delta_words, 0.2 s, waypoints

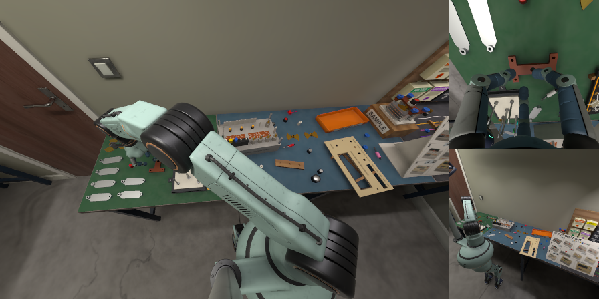R -354 629 311, 2 100 -1, 52 0 86, 33, tips 0 -24 147, 21 12 147, -21 12 147. Base. Head -5 60. Camera 713, 0 87 50, 100 0 0

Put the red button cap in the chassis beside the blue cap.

R left 13 down 7 near 2 tipleft 1 open 1t500500500i500500500m500500500 E499499
